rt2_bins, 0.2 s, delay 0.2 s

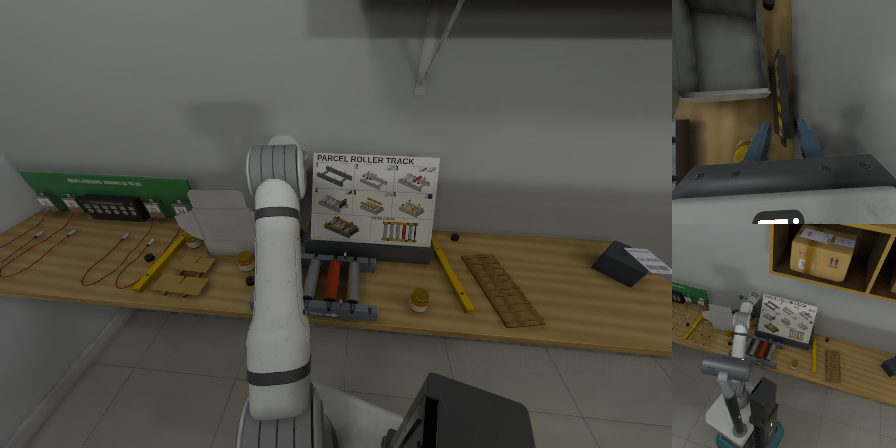R 425 -630 157, 42 -15 -89, 30 -91 29, 34. Base. Head -70 39. Camera -47 69 698, 26 -73 -63, -94 -34 0

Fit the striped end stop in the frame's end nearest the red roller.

0 133 127 117 129 126 126 175 128 128 128 128 128
